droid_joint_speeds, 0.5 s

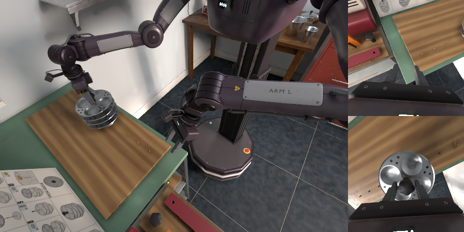R joints 47 8 17 50 -45 -100 -140, 644 -326 976, 0 0 -100, -22 -98 0, 47. L joints 60 43 -83 107 -53 -43 -62, 513 93 947, 48 -14 -86, -28 -96 0, 42. Torso joints 842. Base. Camera 659 354 1460, -35 -53 -77, -77 63 -9

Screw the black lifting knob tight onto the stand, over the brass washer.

[0.00, 0.00, 0.00, 0.00, 0.00, 0.00, 0.00, 0.74, 0.00, 0.00, 0.00, 0.00, 0.00, 0.00, 0.00, 0.62, 0.000, 0.000, 0.000, 0.000]
